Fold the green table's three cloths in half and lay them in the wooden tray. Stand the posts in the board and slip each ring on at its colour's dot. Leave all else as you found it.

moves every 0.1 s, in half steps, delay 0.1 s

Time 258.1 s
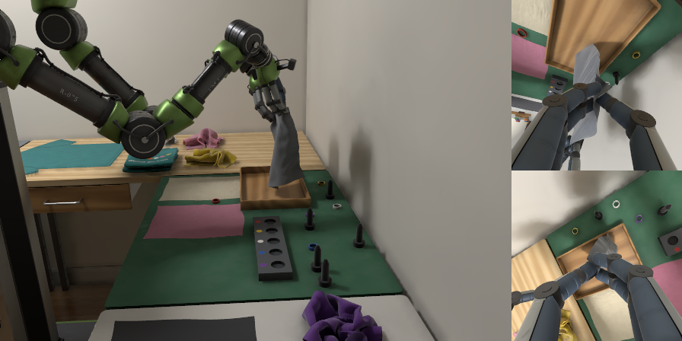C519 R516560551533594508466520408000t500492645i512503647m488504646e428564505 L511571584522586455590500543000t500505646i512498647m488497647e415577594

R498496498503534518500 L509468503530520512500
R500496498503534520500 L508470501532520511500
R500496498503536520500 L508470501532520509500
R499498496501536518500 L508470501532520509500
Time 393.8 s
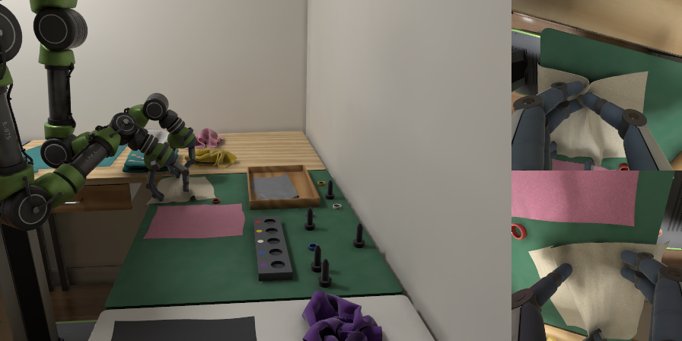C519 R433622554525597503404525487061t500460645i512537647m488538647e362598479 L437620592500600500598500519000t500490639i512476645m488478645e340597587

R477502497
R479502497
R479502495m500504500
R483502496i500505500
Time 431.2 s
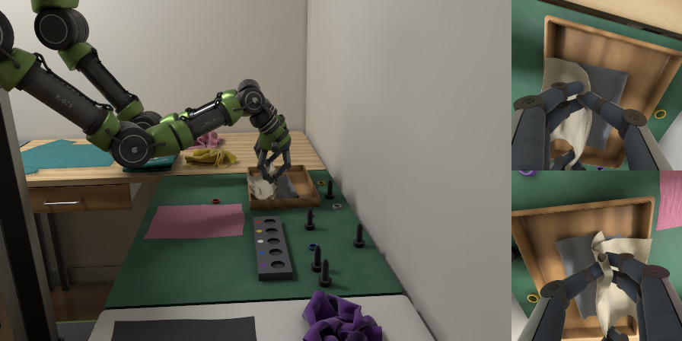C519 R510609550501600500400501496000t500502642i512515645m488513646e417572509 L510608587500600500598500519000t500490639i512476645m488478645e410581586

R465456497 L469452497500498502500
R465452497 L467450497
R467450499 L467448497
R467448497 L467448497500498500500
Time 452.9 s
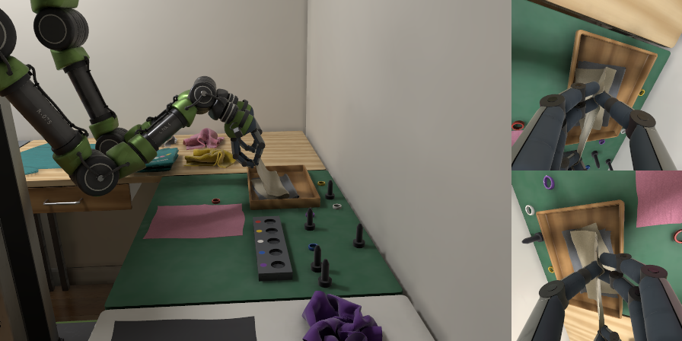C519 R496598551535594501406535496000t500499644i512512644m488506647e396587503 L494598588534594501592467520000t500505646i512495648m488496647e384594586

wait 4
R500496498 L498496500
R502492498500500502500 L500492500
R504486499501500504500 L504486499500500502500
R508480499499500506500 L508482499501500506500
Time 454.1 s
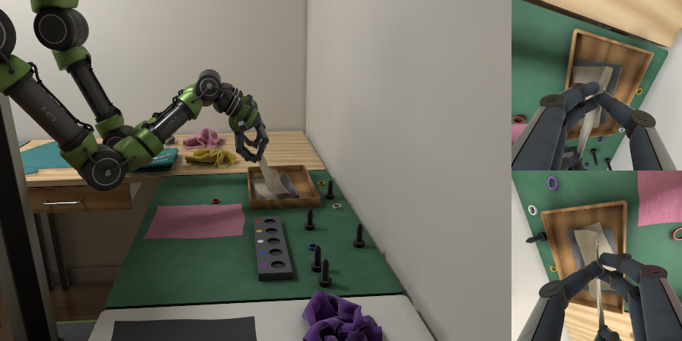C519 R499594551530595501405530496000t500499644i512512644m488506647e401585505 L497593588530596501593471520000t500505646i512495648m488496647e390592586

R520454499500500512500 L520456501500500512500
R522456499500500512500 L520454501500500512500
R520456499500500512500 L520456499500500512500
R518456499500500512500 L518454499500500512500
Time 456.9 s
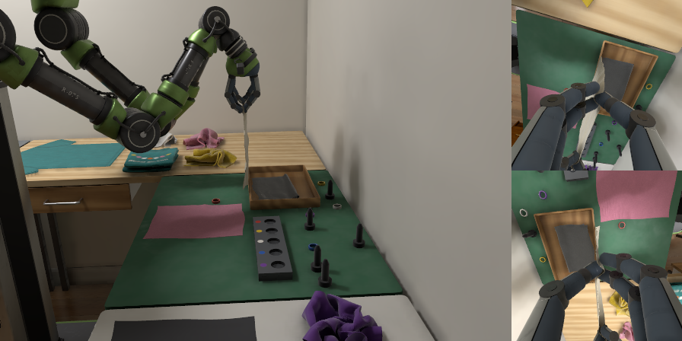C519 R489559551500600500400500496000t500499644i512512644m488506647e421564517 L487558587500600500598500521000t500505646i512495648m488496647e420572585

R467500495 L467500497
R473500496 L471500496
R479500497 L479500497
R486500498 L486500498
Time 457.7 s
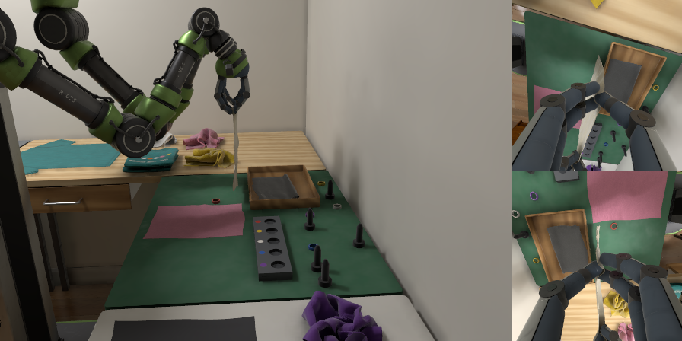C519 R483559550500600500400500496000t500499644i512512644m488506647e418568517 L481559587500600499598500521000t500505646i512495648m488496647e417575585

hold
hold
hold
hold
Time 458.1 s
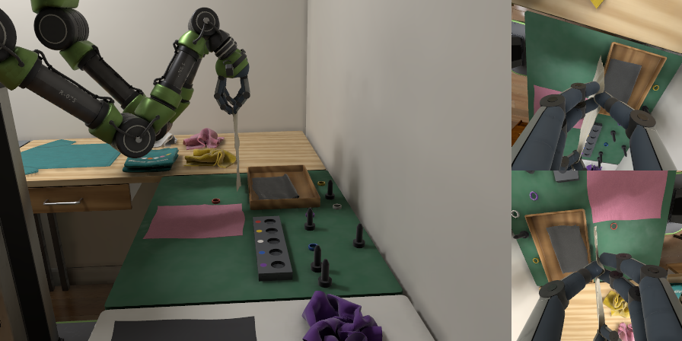C519 R483559550500600500400500496000t500499644i512512644m488506647e418568517 L481559587500600499598500521000t500505646i512495648m488496647e417575585

hold
R498500498 L498500498
R498502498 L498504498
R500508498 L500508498
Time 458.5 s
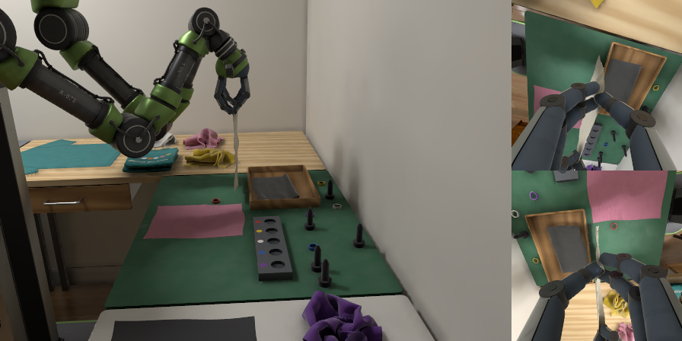C519 R483559550500600500400500496000t500499644i512512644m488506647e418568517 L481559587500600499598500521000t500505646i512495648m488496647e417575585

R502514498 L502512500502500500500
R506518497 L506516499
R510522498 L510520500
R516522498 L514524500
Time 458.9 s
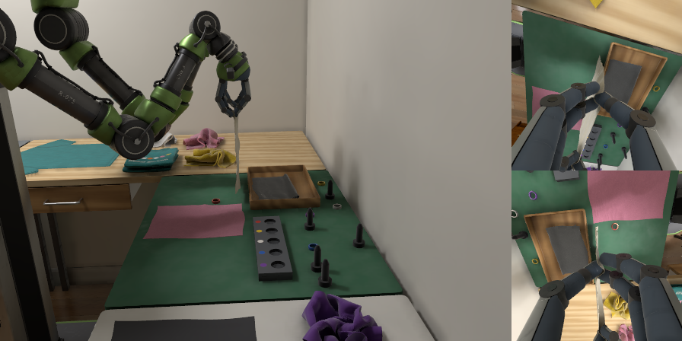C519 R484562550500600500400500496000t500499644i512512644m488506647e417569516 L482562587500600500598500521000t500505646i512495648m488496647e416577585

R520524499 L518524501
R524522498 L524522500
R526520500 L527520502
R530518499 L531518501
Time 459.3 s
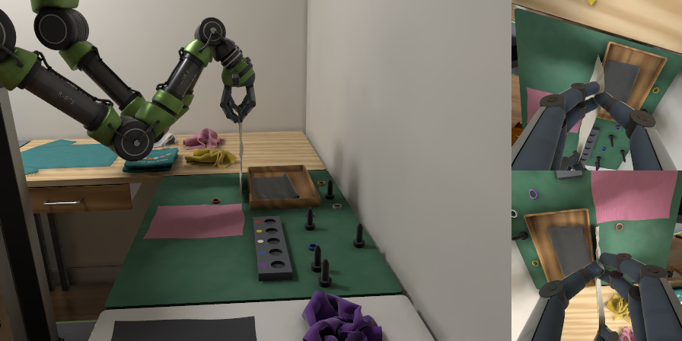C519 R487566550500600500400500496000t500499644i512512644m488506647e417569515 L485565587500600500598500521000t500505646i512495648m488496647e415577585

R532518499 L531518501
R532518499 L530518499
R530518499 L530520499
R528520500 L530520499
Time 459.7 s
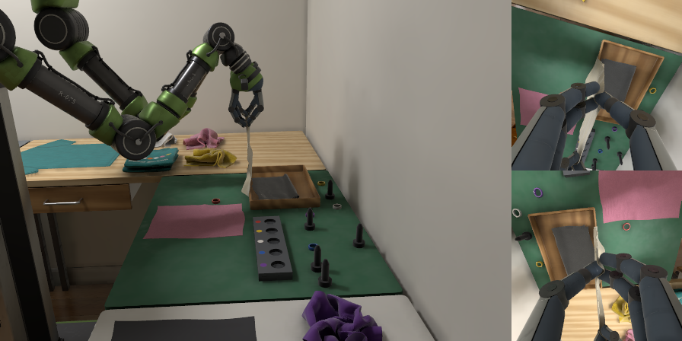C519 R493569551500600500400500496000t500499644i512512644m488506647e419568514 L491569587500600500598500521000t500505646i512495648m488496647e415577586

R528520500 L531520501
R528522500 L529522502
R528524498 L528522500
R528524498 L526524500
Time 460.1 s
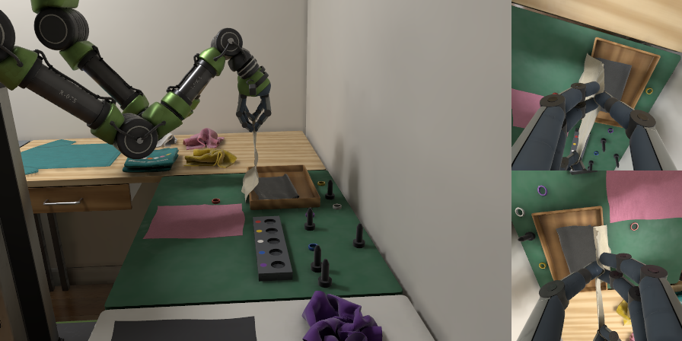C519 R498573551500600500400500496000t500499644i512512644m488506647e420567514 L496572588500600500598500521000t500505646i512495648m488496647e416576586

R528524500 L526524500
R528522500 L526522500
R528520500 L529522502
R528520500 L531520501
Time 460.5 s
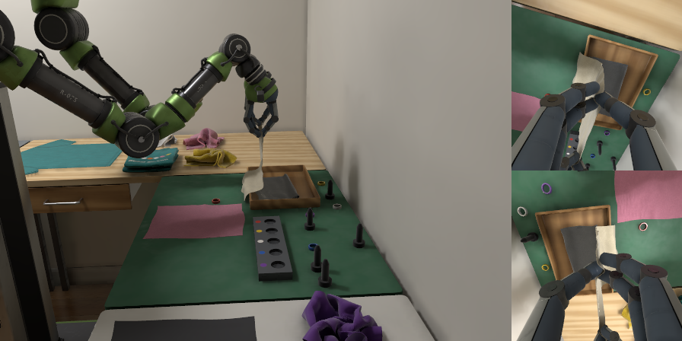C519 R503577551500600500400500496000t500499644i512512644m488506647e422566513 L501577588500600500598500521000t500505646i512495648m488496647e417575586

R530520499 L531518501
R532518499 L530518499
R532516499 L530516499
R532514499 L533516501
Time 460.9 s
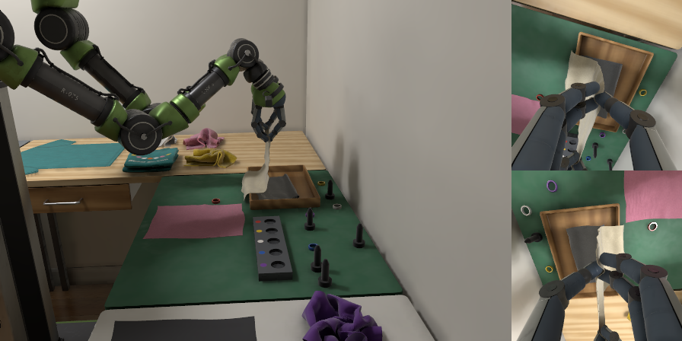C519 R508580551500600500400500496000t500499644i512512644m488506647e423565513 L506580588500600500598500521000t500505646i512495648m488496647e418574586

R532514499 L533514501
R532514499 L533514501
R532514499 L533514501
R532514499 L533514501
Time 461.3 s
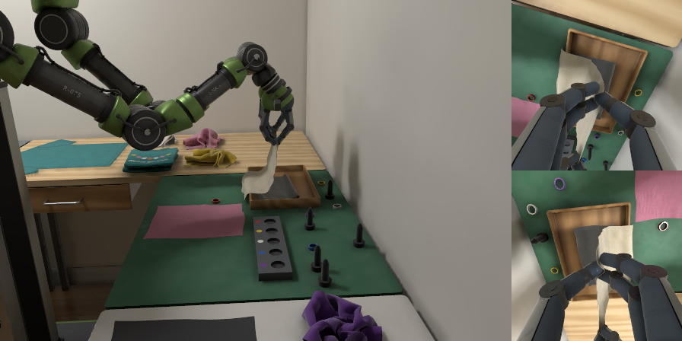C519 R514583552500600500400500496000t500499644i512512644m488506647e427561513 L513583588500600500598500521000t500505646i512495648m488496647e421572586

R534514499 L535514501
R534514499 L535512501
R534514499 L535512501
R532514499 L533514501
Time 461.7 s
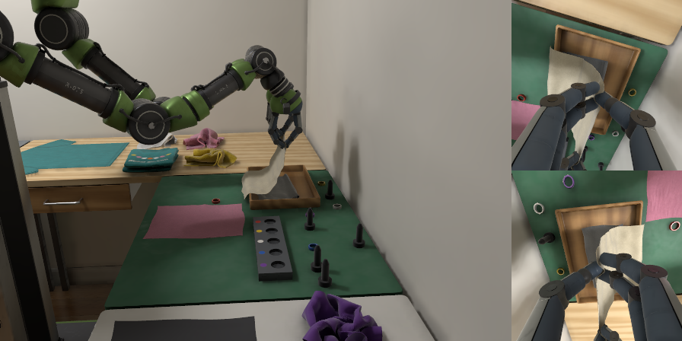C519 R520586552500600500400500496000t500499644i512512644m488506647e430557513 L519586589500600499598501521000t500505646i512495648m488496647e424569586

R532512499 L533512501
R530512499 L531512501
R528510500 L528510500
R524508498 L524508500
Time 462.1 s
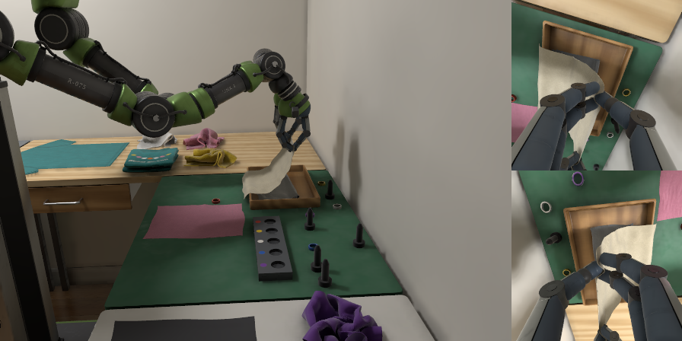C519 R525588552500600500400500496000t500499644i512512644m488506647e432554513 L524588589500600499598500521000t500505646i512495648m488496647e426566586

R520506499 L520508499
R514504498 L514504500
R508502499
L502500500
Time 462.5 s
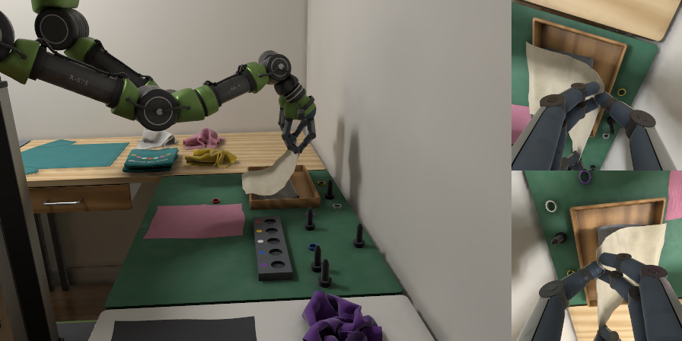C519 R529589552500600500400500496000t500499644i512512644m488506647e434550514 L527589589500600500598500521000t500505646i512495648m488496647e429564586

R500498498
hold
hold
hold
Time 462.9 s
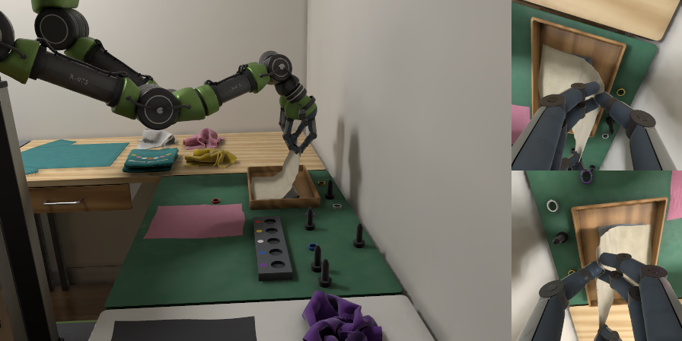C519 R529590552500600500400500496000t500499644i512512644m488506647e435549514 L528589589500600500598500521000t500505646i512495648m488496647e429563587

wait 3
R500498498 L500498498
R502498498 L502498500
R506498499 L508498499
R510498498 L512498500
R516498498 L516498500
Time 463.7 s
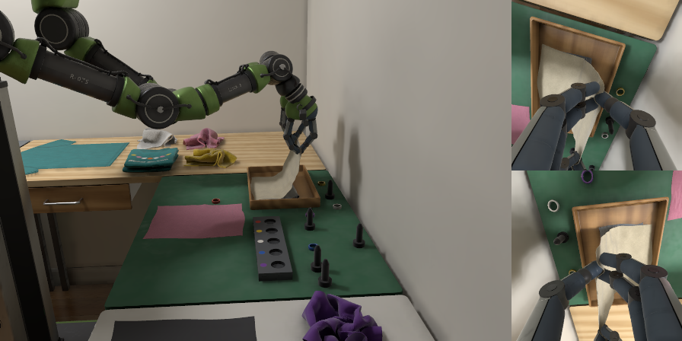C519 R530590552500600500400500496000t500499644i512512644m488506647e435548514 L528589589500600500598500521000t500505646i512495648m488496647e429563587

R518498497 L518498499
R518500499 L516502500
R514504498 L514504500
R510508498 L510508500
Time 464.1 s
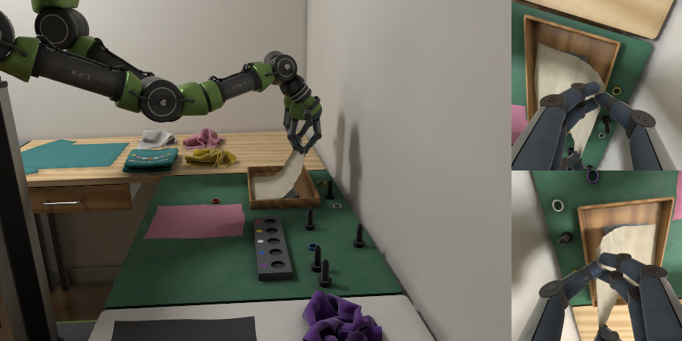C519 R534590552500600500400500496000t500499644i512512644m488506647e438543514 L532590589500600500598500521000t500505646i512495648m488496647e432560587

R504514497 L506512499
R502516498 L502516500
R498518498 L500520500
R495520497 L496520499
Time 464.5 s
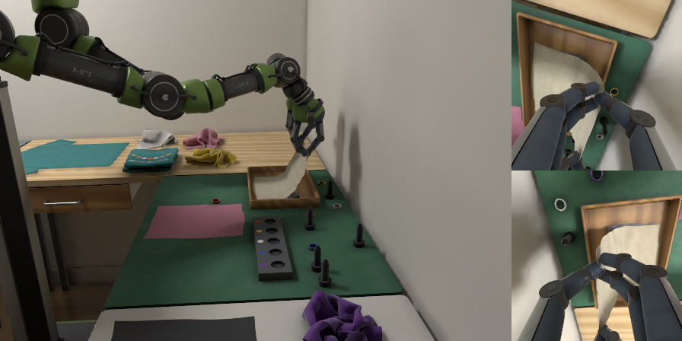C519 R535592552500600500400500496000t500499644i512512644m488506647e439542515 L533592589500600500598500521000t500505646i512495648m488496647e432559587

R491520497500500498500 L492520499
R485518496 L486516498502500498500
R479516497499500496500 L479514497501500496500
R473514496501500496500 L473514498501500494500
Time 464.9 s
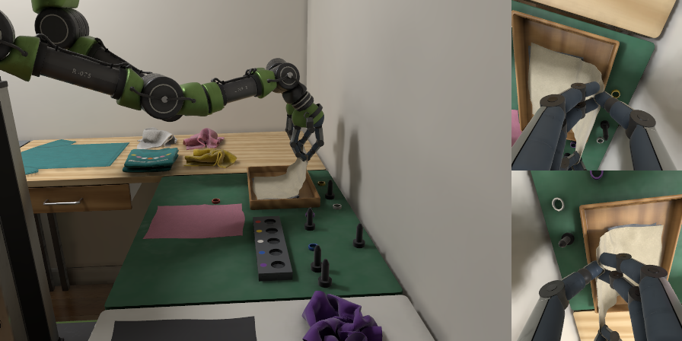C519 R534596552501600500400501496000t500499644i512512644m488506647e437545514 L532596589500600500598500521000t500505646i512495648m488496647e430562586

R469514497501500494500 L471514498501500494500
R467512497501500494500 L469514499501500494500
R467512497499500492500 L469512497501500494500
R467514497499500492500 L467512497501500494500
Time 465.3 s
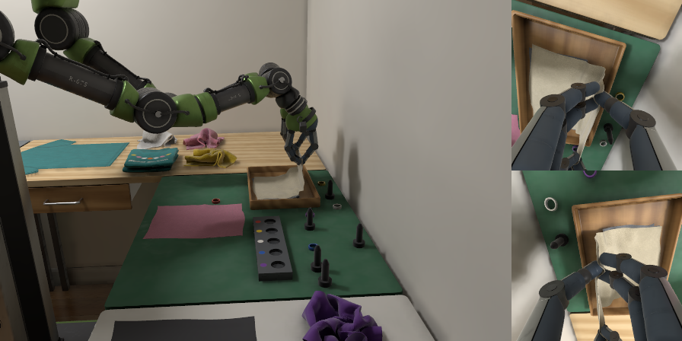C519 R530598552504600500400504496000t500499644i512512644m488506647e432555513 L528598589504600500598496521000t500505646i512495648m488496647e424568586

R469514497501500492500 L467514497501500492500
R469514497501500492500 L469514499501500492500
R469514497501500492500 L469514499500500490500
R467514497501500492500 L469514499501500492500
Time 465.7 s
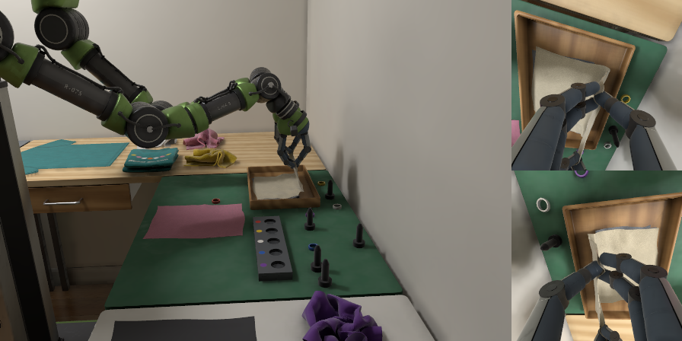C519 R526600552508600500400508496000t500499644i512512644m488506647e427561512 L524600589508600501598492521000t500505646i512495648m488496647e420573586

R467516497501500492500 L469516499501500492500
R469516497501500492500 L471516498501500492500
R473516496500500490500 L471516498500500490500
R475516496500500490500 L473516498501500492500
